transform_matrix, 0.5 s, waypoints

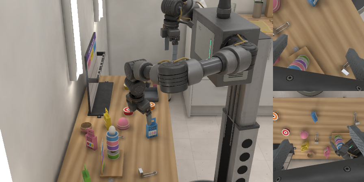R 313 46 487, 0 0 -100, 0 100 0, 110. L 472 129 219, -16 -27 -95, -51 85 -15, 110. Camera 769 1470 1089, -18 -86 -47, -98 21 -1
right matrix: -1.000 0.001 0.000 0.313 0.001 1.000 -0.001 0.046 0.000 -0.001 -1.000 0.487; gripper: 0.110
left matrix: -0.844 -0.510 -0.165 0.472 -0.458 0.846 -0.271 0.129 0.278 -0.153 -0.948 0.219; gripper: 0.110

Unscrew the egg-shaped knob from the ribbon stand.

right matrix: -1.000 0.000 0.000 0.313 0.000 1.000 0.000 0.046 0.000 0.000 -1.000 0.487
left matrix: -0.993 -0.118 -0.005 0.509 -0.118 0.993 -0.004 0.134 0.005 -0.003 -1.000 0.242
